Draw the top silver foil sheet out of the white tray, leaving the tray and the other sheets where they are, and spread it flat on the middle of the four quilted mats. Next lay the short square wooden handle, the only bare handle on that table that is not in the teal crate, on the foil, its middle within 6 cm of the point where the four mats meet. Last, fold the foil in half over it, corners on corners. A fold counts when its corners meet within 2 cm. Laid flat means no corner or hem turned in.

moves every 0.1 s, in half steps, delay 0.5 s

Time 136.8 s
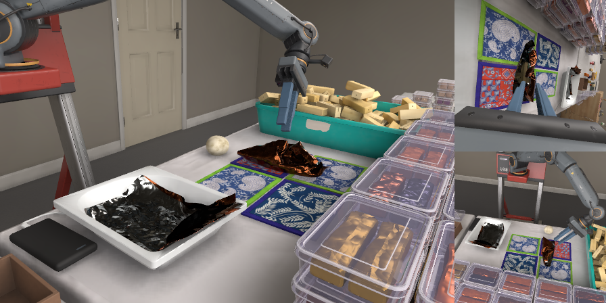C519 R538561474481574436456435438028e457465500

hold
R498504495
R495510490
R494516485498500499500
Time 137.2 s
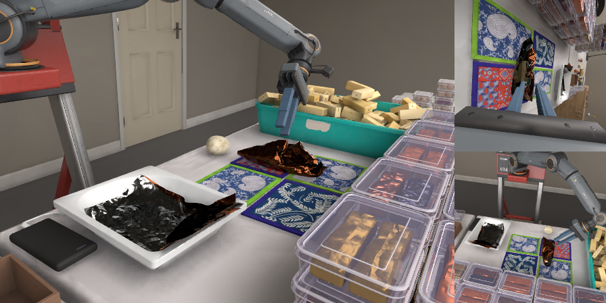C519 R537563474476568431457428445028e460473502

R494518481
R491520478
R491520478500500500497
R493518483
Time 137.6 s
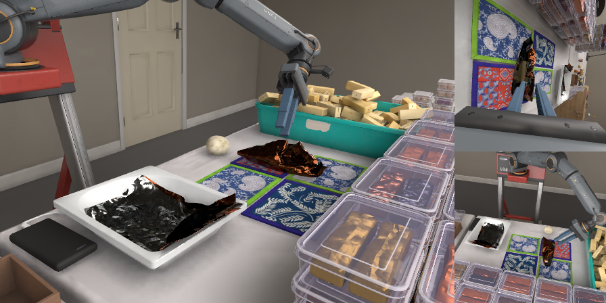C519 R537563473476568431458428445028e460473502

R494514487
R496508492500500500497
R498504495
R499502497500502500497
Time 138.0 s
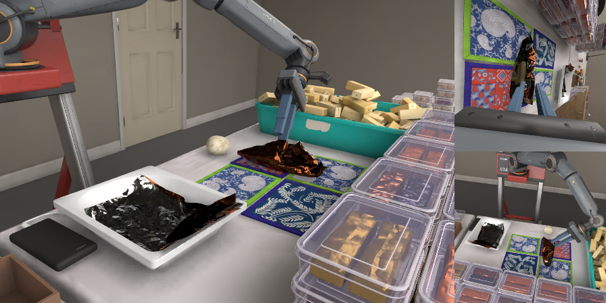C519 R536567469476567430457428445028e460473500

hold
R500500500500500500497
hold
R500500500500500500497
